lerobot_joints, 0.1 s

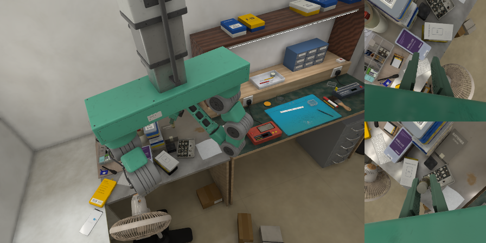R joints -25 -30 25 134 139 135 113, 306 -57 319, 30 30 -91, 71 -71 0, 20. L joints 8 -52 67 106 130 164 27, 302 190 316, 5 -37 -93, -99 -14 0, 26. Torso joints 426. Base. Camera -646 192 1252, 68 -23 -69, -44 -89 -14
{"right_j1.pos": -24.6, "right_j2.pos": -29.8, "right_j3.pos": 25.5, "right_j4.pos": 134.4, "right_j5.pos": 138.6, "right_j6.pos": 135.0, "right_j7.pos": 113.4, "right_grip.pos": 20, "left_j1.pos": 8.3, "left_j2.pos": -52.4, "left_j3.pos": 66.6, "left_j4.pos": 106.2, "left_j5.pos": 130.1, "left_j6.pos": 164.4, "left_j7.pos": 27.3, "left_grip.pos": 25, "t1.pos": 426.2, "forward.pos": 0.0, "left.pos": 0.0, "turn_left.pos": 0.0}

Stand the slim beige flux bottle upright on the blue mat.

{"right_j1.pos": -24.6, "right_j2.pos": -29.7, "right_j3.pos": 25.5, "right_j4.pos": 134.4, "right_j5.pos": 138.6, "right_j6.pos": 135.0, "right_j7.pos": 113.5, "right_grip.pos": 17, "left_j1.pos": 8.4, "left_j2.pos": -52.4, "left_j3.pos": 66.8, "left_j4.pos": 106.1, "left_j5.pos": 130.0, "left_j6.pos": 164.4, "left_j7.pos": 27.2, "left_grip.pos": 25, "t1.pos": 426.3, "forward.pos": -20.0, "left.pos": -54.5, "turn_left.pos": 0.8}
